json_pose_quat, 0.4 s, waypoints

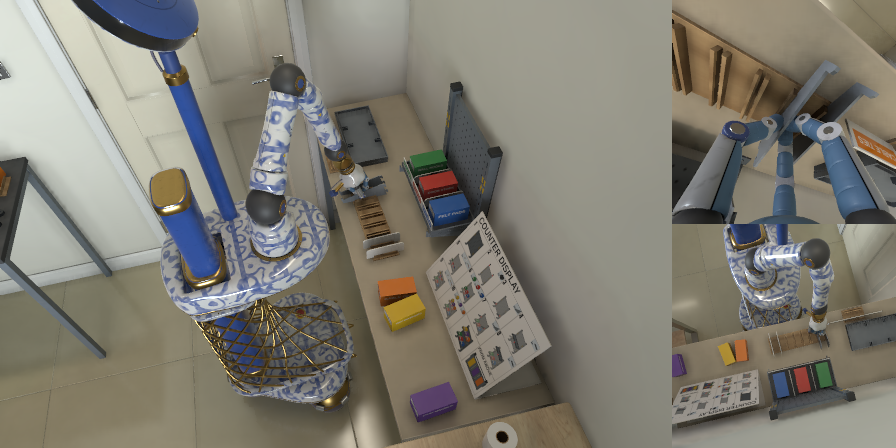R 400 194 838, 32 -2 -95, 7 100 1, 0, tips 0 -8 146, 5 4 145, -4 4 145. Base. Camera 57 -964 2217, 12 60 -79, 95 -29 -8
{"arm": {"position": [0.400, 0.194, 0.838], "rotation": [0.160, 0.037, 0.986, -0.002], "gripper": 0.000, "thumb": [0.000, -0.008, 0.146], "index": [0.005, 0.004, 0.145], "middle": [-0.004, 0.004, 0.145]}, "base": [0.000, 0.000, 0.000]}

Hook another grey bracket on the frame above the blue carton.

{"arm": {"position": [0.401, 0.183, 0.889], "rotation": [0.155, 0.036, 0.987, -0.004], "gripper": 0.038, "thumb": [0.000, 0.021, 0.125], "index": [-0.025, -0.014, 0.114], "middle": [0.027, -0.016, 0.113]}}
